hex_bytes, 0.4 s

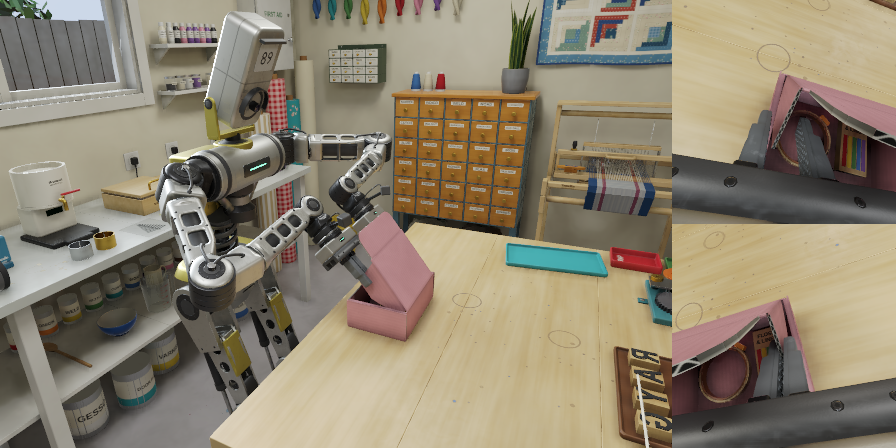R 57 496 909, 64 69 -34, -51 5 -86, 2. L 144 497 1077, 65 68 -33, -42 -5 -91, 26. Base. Camera 624, -1 37 93, 100 3 0

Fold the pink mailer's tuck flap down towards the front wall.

800800800800800800FF882474762882469680FC2E800800800
